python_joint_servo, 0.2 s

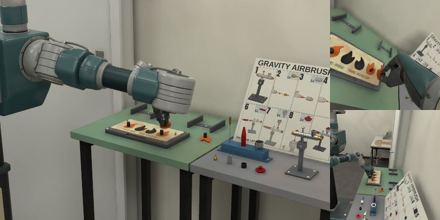R joints 63 75 -78 135 33 -67 73, 461 -215 84, 12 0 -99, 99 -3 12, 0, tips 15 34 124, 16 55 126, 6 44 65, -10 41 57, -21 41 52. Torso joints 705. Base. Camera -880 -1312 683, 74 60 -31, 63 -78 0
arm.servo_j([1.104, 1.313, -1.370, 2.363, 0.578, -1.172, 1.271])
arm.gripper.move(0.000)
arm.move_thumb(0.015, 0.034, 0.124)
arm.move_index(0.016, 0.055, 0.126)
arm.move_middle(0.006, 0.044, 0.065)
arm.move_ring(-0.010, 0.041, 0.057)
arm.move_little(-0.021, 0.041, 0.052)
torso.move(0.705)
base.move(0.000, 0.000, 0.000)

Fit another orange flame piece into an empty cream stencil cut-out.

arm.servo_j([1.082, 1.161, -1.368, 2.371, 0.487, -1.282, 1.337])
arm.move_thumb(0.016, 0.048, 0.120)
arm.move_index(0.018, 0.040, 0.121)
arm.move_middle(0.006, 0.045, 0.063)
arm.move_ring(-0.011, 0.042, 0.056)
arm.move_little(-0.021, 0.041, 0.051)
base.move(0.000, 0.000, -0.001)
